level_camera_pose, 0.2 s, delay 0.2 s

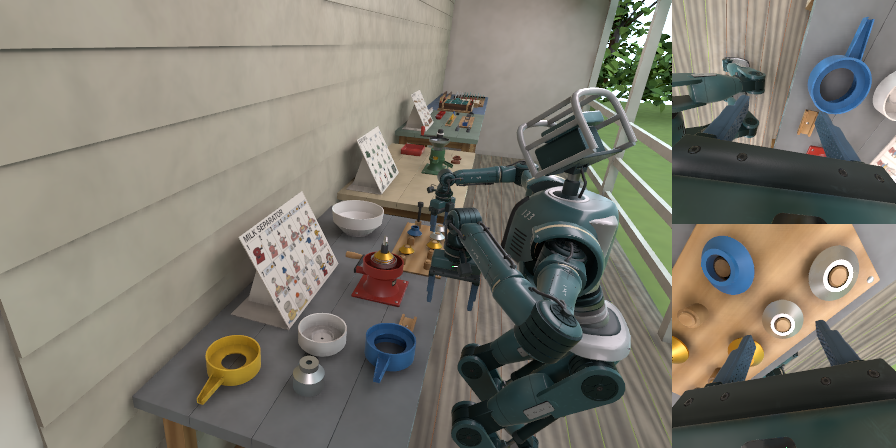R 458 705 1638, 1 100 1, 76 -1 65, 77. L 299 576 886, 0 100 1, -95 -1 33, 85. Base. Camera 1497, 2 40 92, 100 -4 0
R614676659501600501576499565077 L575644471500600501405499533085 B500500500

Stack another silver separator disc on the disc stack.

R614686660
